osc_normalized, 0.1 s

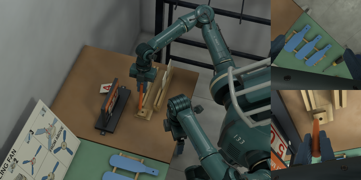R 397 -364 968, 10 18 -98, -86 50 1, 15. L 352 13 1149, 0 0 -100, 0 100 0, 110. Base. Camera 648 827 2571, -11 -59 -80, -98 20 -1

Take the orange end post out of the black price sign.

[-0.017, 0.020, -0.015, 0.006, -0.004, 0.000, 1.00, 0.000, 0.000, 0.000, 0.000, 0.000, 0.000, -1.00, 0.000, 0.000, 0.000]
